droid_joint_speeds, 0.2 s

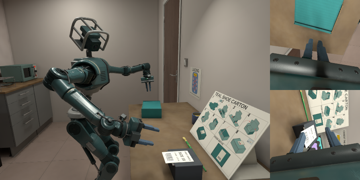R joints 56 101 -94 84 28 34 -29, 427 -594 153, 90 23 -37, 37 2 93, 57. L joints 73 46 -68 104 76 -98 -42, 479 209 177, 11 -1 -99, -99 10 -11, 14. Torso joints 408. Base. Camera 354 -1251 507, 0 98 -22, 100 -1 -3

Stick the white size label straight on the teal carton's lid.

[0.00, -0.01, 0.01, 0.00, -0.01, -0.01, 0.01, 0.49, -0.05, 0.22, 0.05, 0.05, 0.04, 0.04, -0.14, 0.88, 0.000, -0.001, -0.063, -0.04]
